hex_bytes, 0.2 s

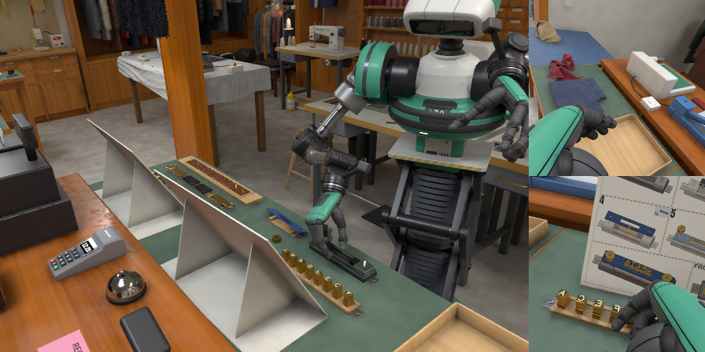R 138 588 844, 25 88 -39, -84 0 -54, 14, tips 15 26 124, 15 67 125, 7 43 74, -10 40 64, -22 39 58. L 371 274 724, -73 63 -28, -38 -4 92, 96, tips 15 12 123, 21 -106 124, 4 -106 125, -13 -107 122, -28 -104 102. Camera 1499, -2 42 91, 100 5 0

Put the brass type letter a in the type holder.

9C08FC8E17CC82B866DB2800800800800800800800800800800800811800800800800801800800800800000800800800800800800800800800800800800800800800
